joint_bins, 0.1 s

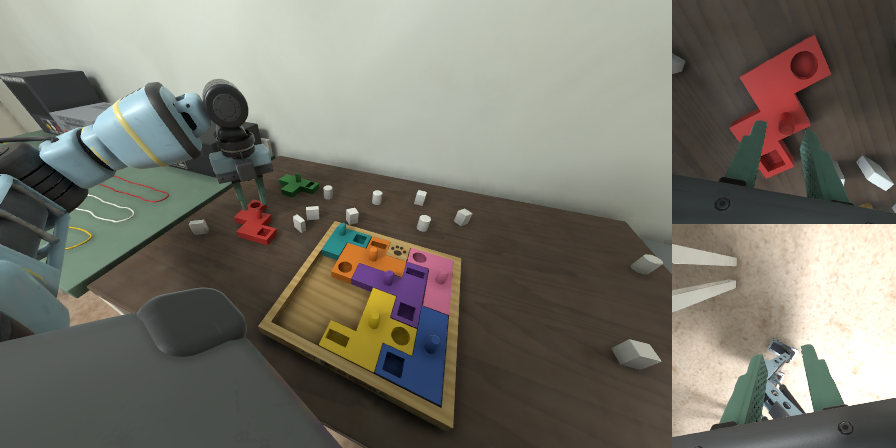R joints 122 135 -61 137 112 -105 -123, 169 -505 110, 1 1 -100, -79 -62 -1, 33. L joints 120 85 -70 108 94 -103 -87, 432 486 67, 0 -1 -100, 93 -36 0, 33. Torso joints 262. Base. Head 40 40. Camera 222 55 371, 58 49 -65, 64 -77 0

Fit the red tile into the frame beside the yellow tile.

128 128 128 128 128 128 128 76 127 128 127 128 127 130 128 76 128 128 128 128 128 128
